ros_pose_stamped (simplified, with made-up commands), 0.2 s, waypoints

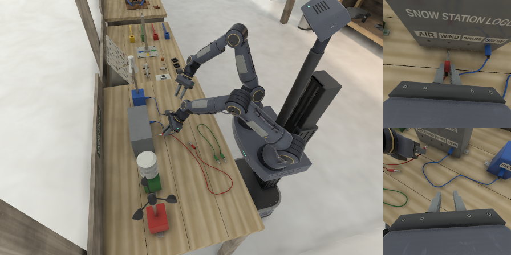R 461 -374 126, 51 35 -78, 57 -82 0, 29. L 589 -161 51, 61 0 -79, 0 -100 0, 14. Base. Camera 668 621 1010, -19 -62 -76, -97 26 3
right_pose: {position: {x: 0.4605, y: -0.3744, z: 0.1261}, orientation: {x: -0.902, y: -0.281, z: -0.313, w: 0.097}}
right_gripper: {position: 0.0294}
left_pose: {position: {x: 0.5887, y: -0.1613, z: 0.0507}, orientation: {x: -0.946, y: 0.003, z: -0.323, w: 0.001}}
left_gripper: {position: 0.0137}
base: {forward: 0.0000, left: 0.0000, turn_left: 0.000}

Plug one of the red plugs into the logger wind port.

right_pose: {position: {x: 0.4606, y: -0.3745, z: 0.1261}, orientation: {x: -0.902, y: -0.282, z: -0.313, w: 0.097}}
left_pose: {position: {x: 0.6002, y: -0.1623, z: 0.0507}, orientation: {x: -0.946, y: 0.003, z: -0.323, w: 0.001}}
left_gripper: {position: 0.0001}
base: {forward: 0.0001, left: 0.0001, turn_left: 0.000}
